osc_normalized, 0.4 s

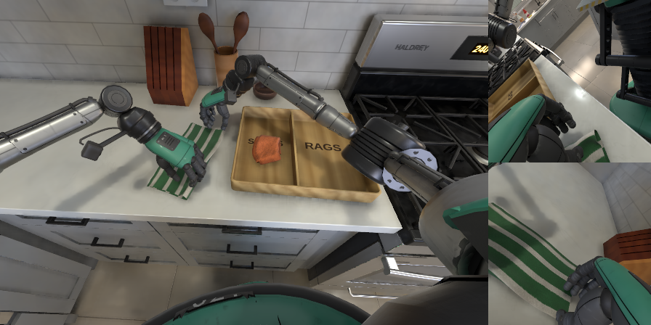R 589 -49 969, 0 -1 -100, 50 87 -1, 29, tips 15 24 125, 21 69 125, 4 68 125, -12 69 122, -28 71 109. L 399 59 970, -1 -1 -100, 50 87 -1, 28, tips 16 -25 124, 21 -68 126, 4 -69 125, -12 -69 121, -28 -70 109. Base. Camera 94 -18 1388, 61 -15 -78, -23 -97 1

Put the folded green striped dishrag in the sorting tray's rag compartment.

[-0.040, -0.054, -0.212, 0.124, -0.071, -0.001, 0.39, 0.000, 0.000, 0.000, 0.000, 0.000, 0.000, 0.000, 0.000, 0.000, 0.000, 0.000, 0.000, 0.000, 0.000, 0.000, -0.022, -0.033, -0.227, 0.043, -0.031, 0.001, 0.40, 0.000, 0.000, 0.000, 0.000, 0.000, 0.000, 0.000, 0.000, 0.000, 0.000, 0.000, 0.000, 0.000, 0.000, 0.000, 0.000, 0.000, 0.000]
